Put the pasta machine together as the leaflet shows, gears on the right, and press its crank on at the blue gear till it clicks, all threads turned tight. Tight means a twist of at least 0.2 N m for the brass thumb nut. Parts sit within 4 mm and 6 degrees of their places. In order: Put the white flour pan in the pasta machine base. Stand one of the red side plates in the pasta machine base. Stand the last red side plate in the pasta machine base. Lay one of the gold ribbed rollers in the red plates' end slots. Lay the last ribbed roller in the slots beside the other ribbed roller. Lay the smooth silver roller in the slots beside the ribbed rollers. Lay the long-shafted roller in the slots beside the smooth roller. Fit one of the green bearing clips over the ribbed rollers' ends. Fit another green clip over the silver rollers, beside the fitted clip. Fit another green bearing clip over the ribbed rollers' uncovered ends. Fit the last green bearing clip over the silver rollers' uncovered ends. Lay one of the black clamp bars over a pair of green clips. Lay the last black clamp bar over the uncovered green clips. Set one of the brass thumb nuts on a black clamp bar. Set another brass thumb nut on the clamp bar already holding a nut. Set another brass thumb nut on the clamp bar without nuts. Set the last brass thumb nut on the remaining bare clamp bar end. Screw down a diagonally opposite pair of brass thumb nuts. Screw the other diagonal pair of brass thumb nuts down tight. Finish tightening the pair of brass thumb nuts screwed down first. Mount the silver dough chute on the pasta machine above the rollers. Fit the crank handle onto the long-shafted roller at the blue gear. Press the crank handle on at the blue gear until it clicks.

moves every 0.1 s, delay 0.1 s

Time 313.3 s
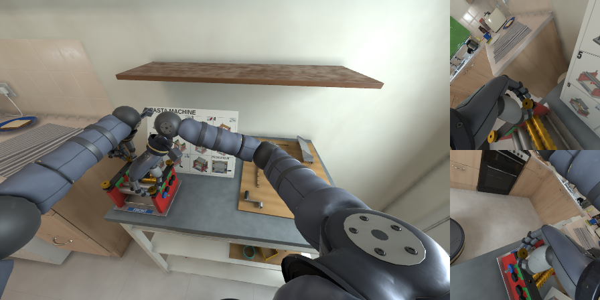C539 R438598327500600500417500444020t515529625i524564626m506564626r490540566l479539559e531577343 L401598365500600500596500473021t514472625i524437626m506436626r490460566l479461560e410556277 E467539

R500499499500496500500t499506498i499498499m500498498r500500499l500500499 Lt501496499i499502499m500503498
Rt500511497i499497499m500496498r500500497l500500497 Lt501491498i499503499m500505498r500500498l500500498
Rt499509497m500497498l501500497 Lt501489497r500500497
Ri500498499r500500497l501500497 Li500504499r500500497l501500497
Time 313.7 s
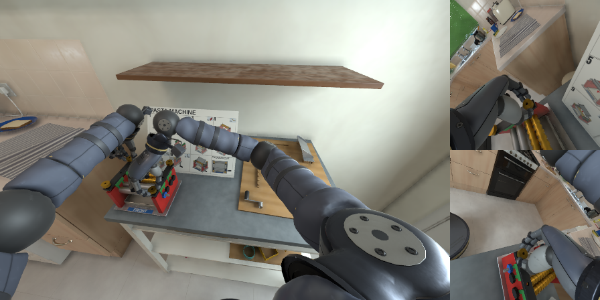C539 R438598327500600500422500437019t516530624i523563625m506564625r490540564l479539558e529577343 L401598365500600500598500480019t515472625i523438626m507437626r490460565l479461559e415555279 E467539

Rt499507498m500496499r500500497 Lr500500497
R498499499m500496499r500500497l500500498 Lt500491498m499505498r500500497l501499497
Lr500500497
Rt499509498r500501497l500501498
